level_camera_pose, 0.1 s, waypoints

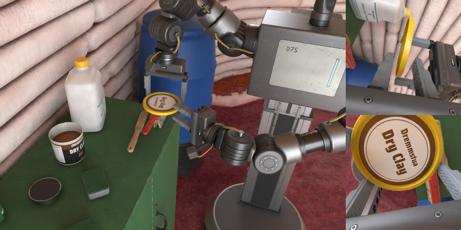R -7 514 816, 1 100 -1, -97 1 25, 101. L 30 523 735, -71 0 70, 0 -100 0, 30. Camera 768, 2 59 81, 100 -3 0
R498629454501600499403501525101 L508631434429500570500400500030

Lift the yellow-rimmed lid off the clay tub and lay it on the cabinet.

R498629454500600499403500526093 L508631434428500570500400500030
